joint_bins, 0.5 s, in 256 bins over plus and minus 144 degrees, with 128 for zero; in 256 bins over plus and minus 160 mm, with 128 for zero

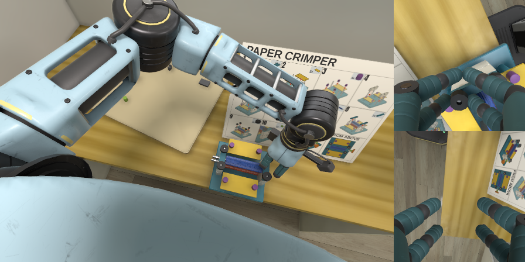R joints 101 91 -75 130 107 -110 28, 323 -343 305, 0 0 -100, 97 24 0, 40, tips 19 -28 131, 19 28 131, -19 28 131, -19 -28 132. L joints 91 -5 -106 91 -88 69 -107, 331 -129 97, -3 -7 -100, -92 39 0, 0, tips 19 11 128, 19 -5 126, -19 -17 130, -19 17 130. Torso joints 757. Base. Head 19 63. Camera 113 18 597, 43 15 -89, 33 -94 0

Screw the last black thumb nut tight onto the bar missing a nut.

128 128 128 128 128 128 128 90 128 128 128 128 128 128 128 128 128 128 128 128 128 128 128 128 128 128 128 67 128 136 130 128 116 131 128 115 131 128 140 131 128 128 128 128 128 128
